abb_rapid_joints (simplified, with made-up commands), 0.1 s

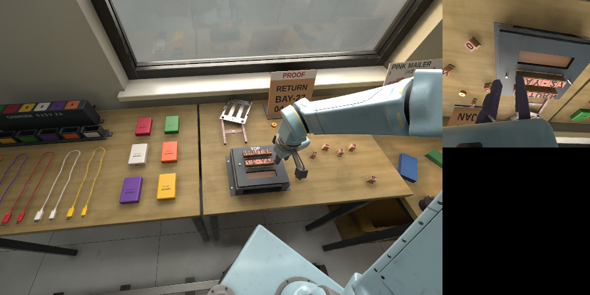R joints -10 23 40 123 -34 48 -12, 354 270 115, 0 0 -100, -90 44 0, 25. Torso joints 502. Base. Camera -4 229 628, 45 35 -82, 62 -78 0
MoveAbsJ [-10.1,22.9,40.1,122.6,-34.4,48.2,-12.2], v10, fine, tool0;
g_MoveTo 24.8;
Set_torso [501.7];
Set_base [0.0,0.0,0.0];

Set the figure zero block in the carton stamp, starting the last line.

MoveAbsJ [-10.2,21.7,35.1,122.7,-31.1,47.2,0.0], v200, fine, tool0;
g_MoveTo 24.3;
Set_base [-0.1,0.1,0.0];
